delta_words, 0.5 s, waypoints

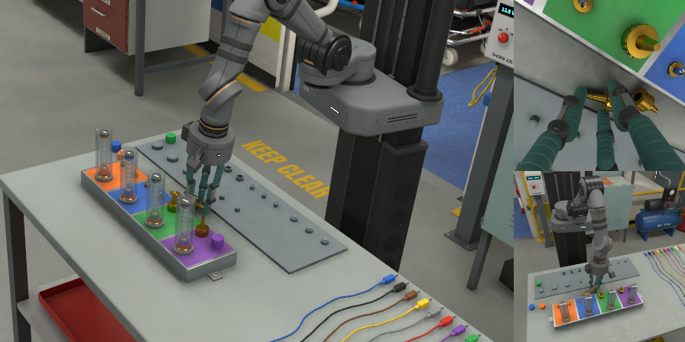R -41 967 1527, -10 99 9, -92 -6 -39, 32. Base. Camera 990, 5 50 87, 100 -9 0

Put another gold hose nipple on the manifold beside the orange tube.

R left 12 up 36 away 9 tipnear 1 cw 7 close 9 B500500500
